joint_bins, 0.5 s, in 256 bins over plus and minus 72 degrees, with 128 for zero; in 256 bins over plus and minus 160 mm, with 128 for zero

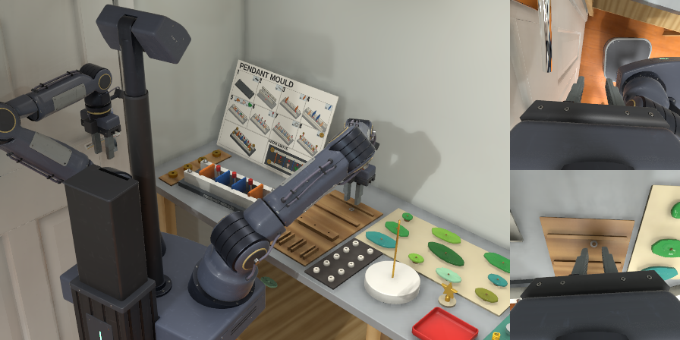R joints 17 51 30 71 -46 70 27, 587 -239 44, 0 0 -100, -9 -100 0, 25. L joints -21 -37 -21 125 -32 91 -1, 182 341 214, 0 0 -100, -9 -100 0, 40. Torso joints 476. Camera -1077 -991 1236, 71 47 -52, 55 -84 0

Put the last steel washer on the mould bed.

128 130 127 129 127 124 129 58 128 128 128 128 128 128 128 94 128
